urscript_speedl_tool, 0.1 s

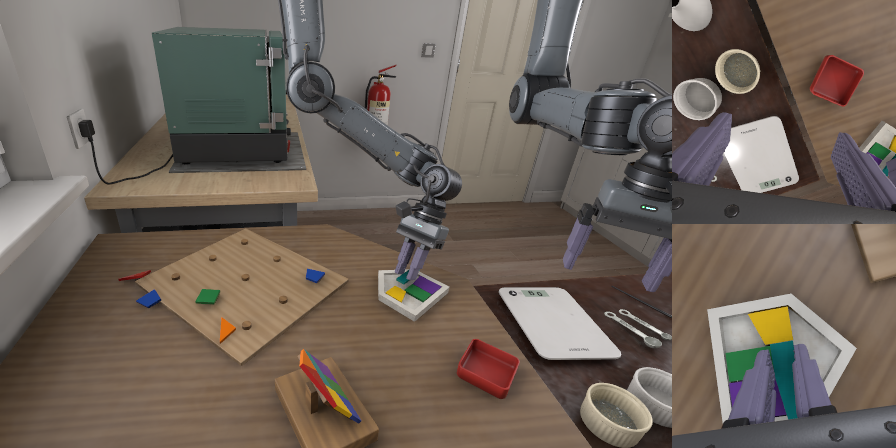R 176 504 707, -30 90 -31, -72 1 69, 21. L 409 315 463, -7 100 -3, -92 -5 40, 94. Base. Camera 555, 2 48 88, 100 -4 0

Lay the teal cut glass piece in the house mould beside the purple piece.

speedl(in_tool([-0.010, 0.002, 0.014, 0.00, 0.00, 0.00]), a=5) # right
rq_move(212) # right
speedl(in_tool([0.000, 0.000, 0.000, 0.00, 0.00, 0.00]), a=5) # left
rq_move(0) # left
set_base([0.000, 0.000, 0.00])
